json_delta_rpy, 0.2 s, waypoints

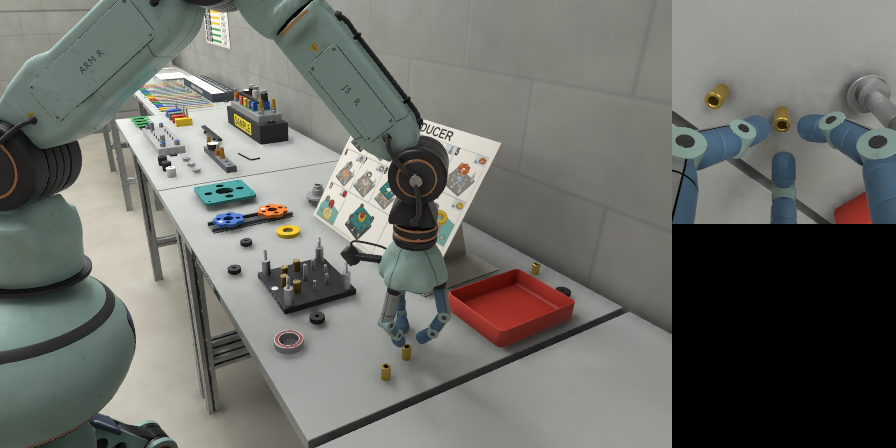R 326 -409 848, 0 -1 -100, 100 1 0, 23, tips 0 -20 146, 17 10 146, -17 9 146. Base. Camera -169 -784 1305, 62 66 -42, 73 -68 0

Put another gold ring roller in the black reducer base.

{"arm": {"position": {"x": -1.4, "y": -0.1, "z": -12.0}, "grip": 0.17, "thumb": {"thumb_x": 0.0, "thumb_y": -0.1, "thumb_z": 0.0}, "index": {"index_x": -0.2, "index_y": 0.2, "index_z": 0.1}, "middle": {"middle_x": -0.2, "middle_y": 0.1, "middle_z": 0.1}}}
